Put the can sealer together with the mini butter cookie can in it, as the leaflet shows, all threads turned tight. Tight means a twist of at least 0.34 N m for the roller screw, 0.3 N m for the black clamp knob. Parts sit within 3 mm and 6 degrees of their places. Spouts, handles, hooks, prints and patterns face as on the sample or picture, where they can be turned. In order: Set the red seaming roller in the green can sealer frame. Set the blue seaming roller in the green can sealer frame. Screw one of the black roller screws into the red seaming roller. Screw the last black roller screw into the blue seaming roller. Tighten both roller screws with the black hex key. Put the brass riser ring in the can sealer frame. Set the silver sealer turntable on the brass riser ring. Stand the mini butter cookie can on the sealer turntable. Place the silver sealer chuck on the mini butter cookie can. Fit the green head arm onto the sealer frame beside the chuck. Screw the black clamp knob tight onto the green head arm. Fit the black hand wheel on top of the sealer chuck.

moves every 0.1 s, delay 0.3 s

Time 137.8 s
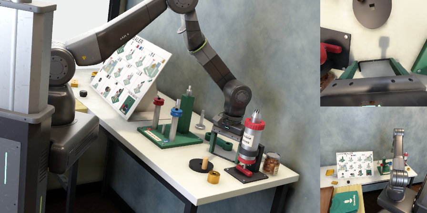C519 R579659601499600500422499563093e519530604

hold
hold
hold
hold
hold
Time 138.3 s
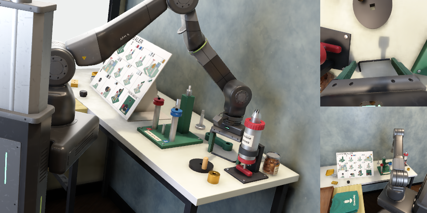C519 R579659601499600500422499562103e519530604

R499493500
R499486499500501499460
R497479497500506499460
R495476494500513500460
R492481491500526500460
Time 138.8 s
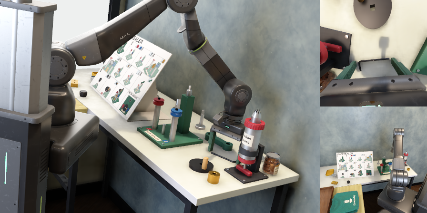C519 R579657601500600500422500563103e518529604

R490487488500538500480
R489489485501545500500
R487489483501550500500
R486488483500552500500
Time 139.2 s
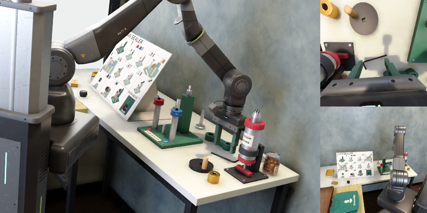C519 R576649598500600500444500583063e514523602

R486489483500552500500
R487489482500552500500
R487490483500551501500
R486490484502549502500
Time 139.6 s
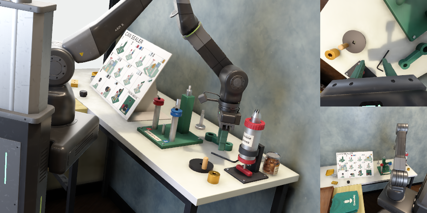C519 R571644591501600501515499599052e510517598

R486492484505548504500
R487493484509543505500
R489495485513538505500
R490496486514535504500
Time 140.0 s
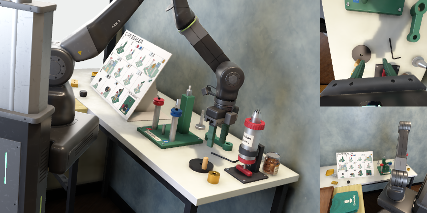C519 R565640584499600503579499561052e506512593

R492497486514533503500
R493499485514532500500
R495500484514531498500
R496502484513530497500
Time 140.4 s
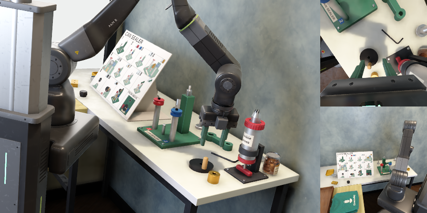C519 R561639577499597523600499507052e504510583

R497504483512529496500
R497505482511528494500
R498506481510528493500
R499508480509527493500
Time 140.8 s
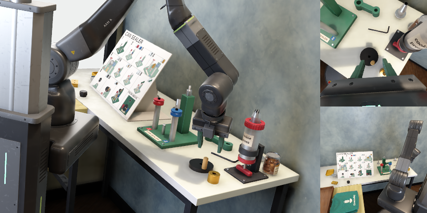C519 R559639570517591539592500461052e501509572

R500509480508526492500
R501509481507524492500
R500508482505521493500
R500505487504516494500
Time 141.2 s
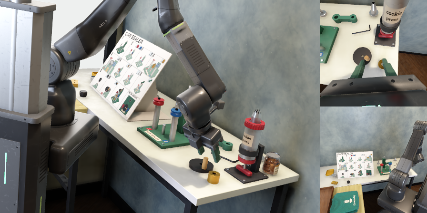C519 R559642561542582539568500427052e499509562

R500503493502510496500
hold
R500500500500501499500
R500499501
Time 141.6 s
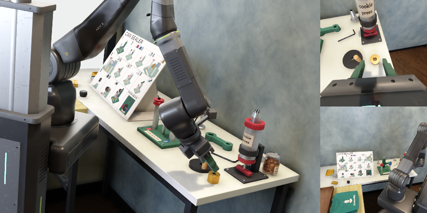C519 R560646554560574530545500411052e499512552

R499499501
hold
hold
hold
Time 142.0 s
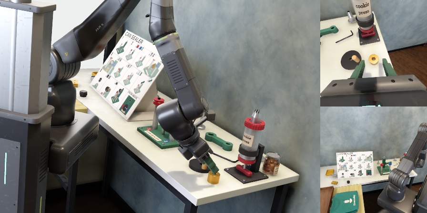C519 R560646554562573529543500410052e499513551

R500499502
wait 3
R502503502
R505507504
R509512505500500501500
R511516506
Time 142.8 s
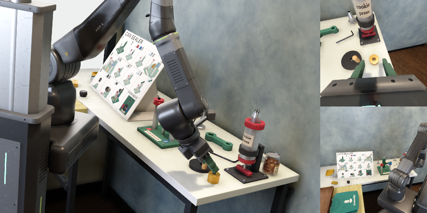C519 R560646554562573529543500410052e499512551

R509516506
R506513504
R503510502
R501508501
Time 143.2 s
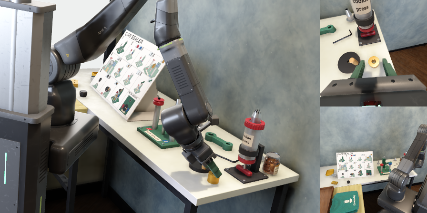C519 R564651555561574529543500410052e504517551

R500504501
hold
hold
R499499501500500500460
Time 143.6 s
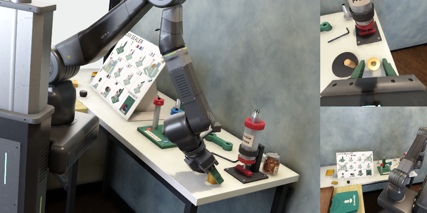C519 R566656556561574529543500410052e508521550

R499499501500500500460
R499500501500500500460
hold
R500500501500500500460
R500499501500500500490
R499498501500500500490
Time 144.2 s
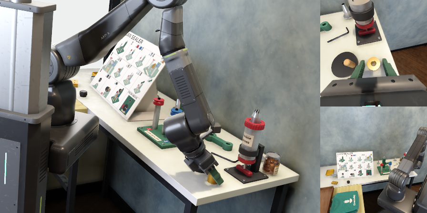C519 R566656556561574529543501410046e508521550

R499493501500500500490
R497487502
R489483507499499500500
R480481512499497499500
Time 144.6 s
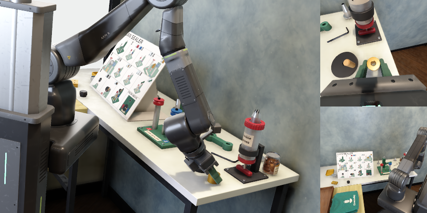C519 R566656556561574529543501410035e508521550

R468482519500496499500
R459485524501496500500
R456486527501496500500
R456486529500495500500
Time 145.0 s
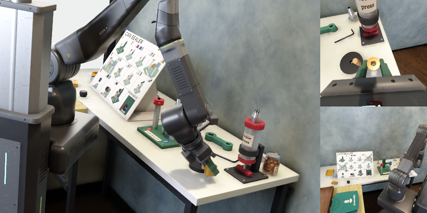C519 R561650559560574530544500410035e503515553

R458487532500495500500
R461489536500495500500
R466491541500495500500
R470492546500494500500
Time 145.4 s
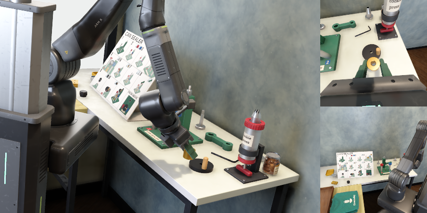C519 R543644570558574534550500413035e494507556

R476494549501494500500
R482496551501495500500
R487498553501495500500
R490499553500495500500
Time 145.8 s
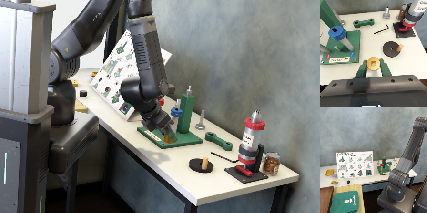C519 R528640587556574538556500417035e490502563

R492500549500496500500
R493500544501496500500
R495499532501497500500
R497499519
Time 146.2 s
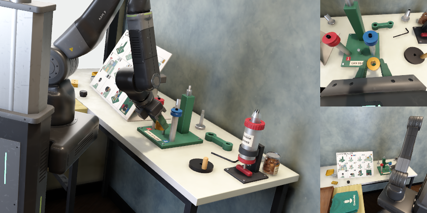C519 R522639609553574542562500422035e492501577

R499499509
hold
hold
hold
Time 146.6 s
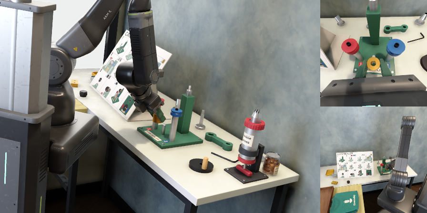C519 R520639624551574544565500424035e493502588

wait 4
R504500503500499499500
R510501506
R514502509
R514503510
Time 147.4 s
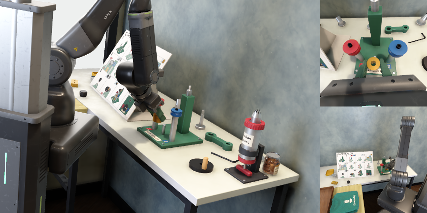C519 R520639624551574544565501424035e494502588

R509505507
R504506503
R501507500
R500509500
